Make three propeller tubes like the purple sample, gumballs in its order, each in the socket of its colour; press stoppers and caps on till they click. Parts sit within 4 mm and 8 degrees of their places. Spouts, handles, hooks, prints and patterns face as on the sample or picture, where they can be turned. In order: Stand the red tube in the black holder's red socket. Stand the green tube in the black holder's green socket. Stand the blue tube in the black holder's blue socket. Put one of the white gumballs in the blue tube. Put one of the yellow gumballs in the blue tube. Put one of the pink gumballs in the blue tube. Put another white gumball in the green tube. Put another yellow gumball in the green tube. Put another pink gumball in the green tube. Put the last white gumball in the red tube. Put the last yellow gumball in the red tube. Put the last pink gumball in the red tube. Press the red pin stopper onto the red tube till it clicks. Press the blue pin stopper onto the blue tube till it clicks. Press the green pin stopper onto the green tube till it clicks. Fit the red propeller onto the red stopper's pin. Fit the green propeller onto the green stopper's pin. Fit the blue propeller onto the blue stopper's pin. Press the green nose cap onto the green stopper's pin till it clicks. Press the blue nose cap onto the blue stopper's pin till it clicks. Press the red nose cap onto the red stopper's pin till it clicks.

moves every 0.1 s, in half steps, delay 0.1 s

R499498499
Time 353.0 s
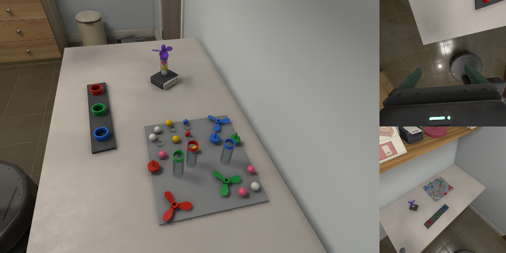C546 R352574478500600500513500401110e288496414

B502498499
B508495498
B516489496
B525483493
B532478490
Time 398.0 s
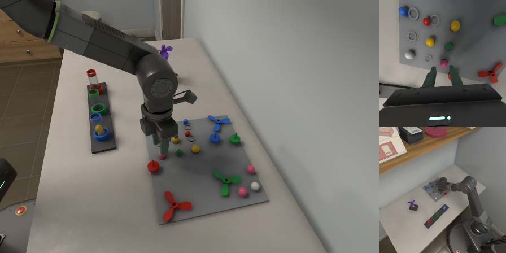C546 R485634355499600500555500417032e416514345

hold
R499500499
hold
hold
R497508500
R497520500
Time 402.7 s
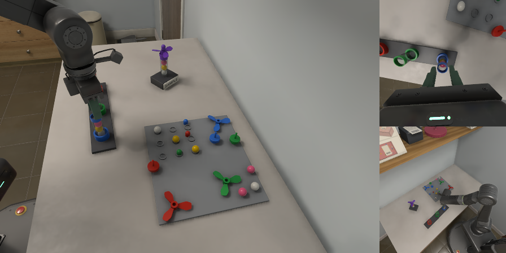C546 R440615372500600500555500417032e379493344

R576506513
R589520514
R593532513
R592540514
R586546514
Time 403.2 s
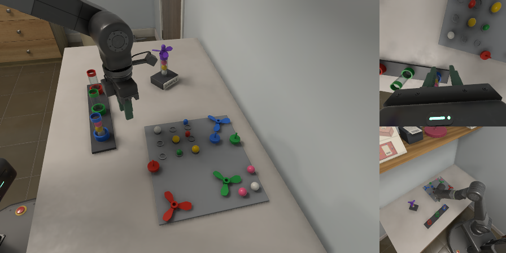C546 R463621376499600500555500417032e397503351

R579548513
R562546510
R545542507
R525530503
R511520500
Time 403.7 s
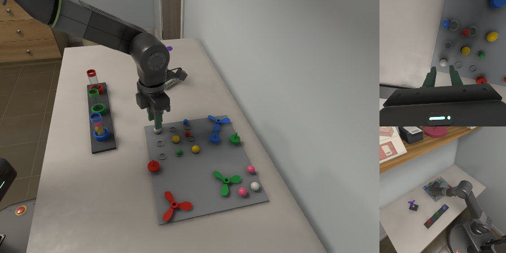C546 R479633379499600500555500417032e411515357

R503508500
hold
R499498499
hold
R499500499
R499510499
R497518497
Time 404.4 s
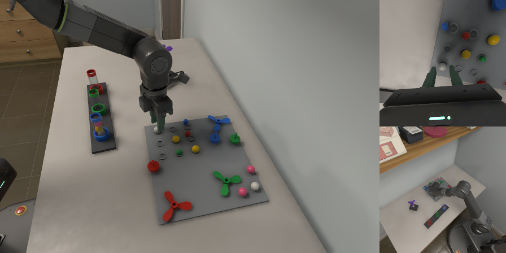C546 R479635379500600500555500417032e413516358

R497520497
R499518499
R499512499
R499506499
hold
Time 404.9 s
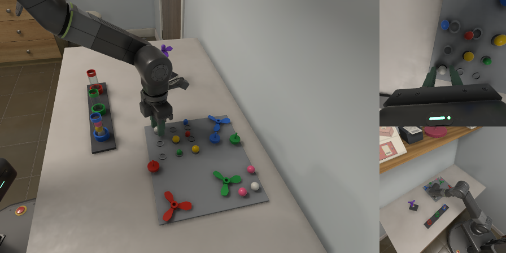C546 R479640379500600500555500417032e414518359

hold
R497498500500500500486
hold
R499498499
hold
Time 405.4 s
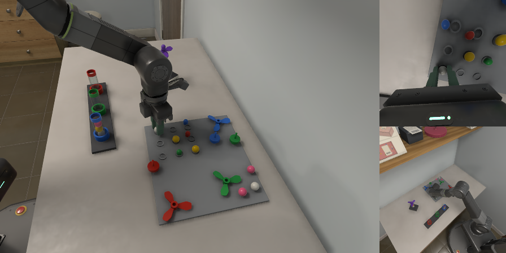C546 R479640379500600500555500417021e414518359

R499496499500500500496
R497484500
R490470501
R469452511
R444440520
R426438527
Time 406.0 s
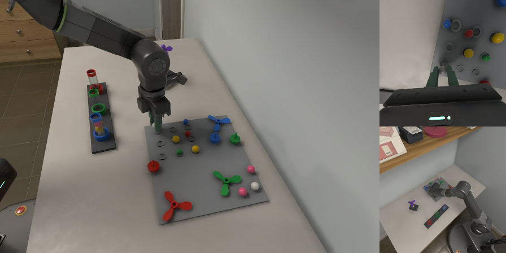C546 R475633381500600500555500417020e407512357

R416444531
R410450531
R409454532
R406458535
R403462535
